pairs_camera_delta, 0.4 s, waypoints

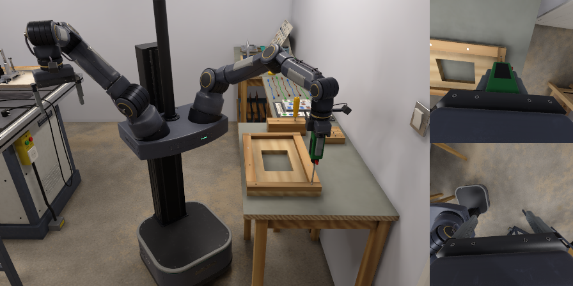R -492 -123 1069, 2 87 49, -83 29 -47, 110. L 361 19 1181, 3 87 49, -1 49 -87, 42. Base. Camera 810, -2 -87 -49

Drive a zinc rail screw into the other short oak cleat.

R: position x=+1 y=+0 z=-1 rotation rx=+0.0 ry=+0.0 rz=+0.1 | L: position x=+0 y=+15 z=+9 rotation rx=+0.5 ry=+0.3 rz=+0.6 grip=-10 | base forward=+0 left=+0 turn_left=+0.0
